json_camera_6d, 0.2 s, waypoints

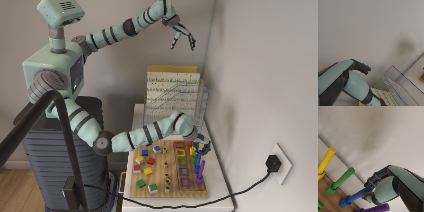R 177 198 911, 1 84 55, 100 -3 2, 9, tips 12 28 105, 20 50 106, 6 49 106. L 112 -278 1016, -5 84 54, -100 -2 -5, 81, tips 13 10 103, 18 -89 104, 3 -90 105. Camera 799, 5 -84 -54
{"right": {"position": [0.177, 0.198, 0.911], "rotation": [-0.032, -0.548, 0.836, 0.999, -0.030, 0.019], "gripper": 0.009, "thumb": [0.012, 0.028, 0.105], "index": [0.020, 0.050, 0.106], "middle": [0.006, 0.049, 0.106]}, "left": {"position": [0.112, -0.278, 1.016], "rotation": [0.030, 0.543, -0.839, -0.998, -0.025, -0.051], "gripper": 0.081, "thumb": [0.013, 0.010, 0.103], "index": [0.018, -0.089, 0.104], "middle": [0.003, -0.090, 0.105]}}

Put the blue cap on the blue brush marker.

{"right": {"position": [0.176, 0.199, 0.911], "rotation": [-0.031, -0.548, 0.836, 0.999, -0.029, 0.019], "gripper": 0.011, "thumb": [0.012, 0.027, 0.105], "index": [0.020, 0.050, 0.105], "middle": [0.006, 0.050, 0.106]}, "left": {"position": [0.112, -0.278, 1.017], "rotation": [0.030, 0.543, -0.839, -0.998, -0.025, -0.051], "gripper": 0.081, "thumb": [0.013, 0.010, 0.103], "index": [0.018, -0.089, 0.104], "middle": [0.003, -0.090, 0.105]}}
